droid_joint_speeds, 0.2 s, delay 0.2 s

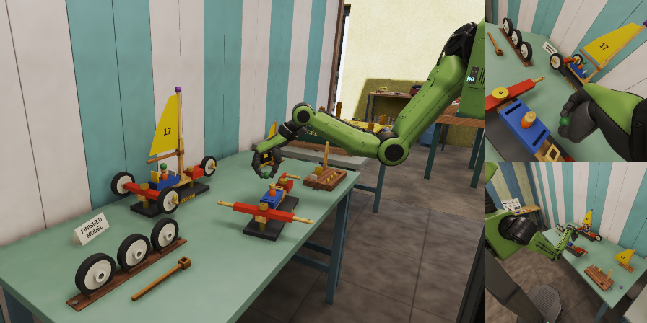R joints 24 1 90 -79 1, 605 -161 139, -3 0 -100, 100 -1 -3, 16, tips 15 33 124, 23 63 125, 7 64 125, -10 43 56. Torso joints 741. Base. Camera 567 820 493, 12 -95 -31, -99 -13 3

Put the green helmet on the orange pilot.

[-0.10, -0.18, 0.14, -0.01, -0.26, 0.99, 0.000, 0.000, 0.000, 0.000, 0.000, 0.000, 0.000, 0.000, 0.000, 0.000, 0.000, 0.000, 0.000, 0.000, 0.000, 0.00]
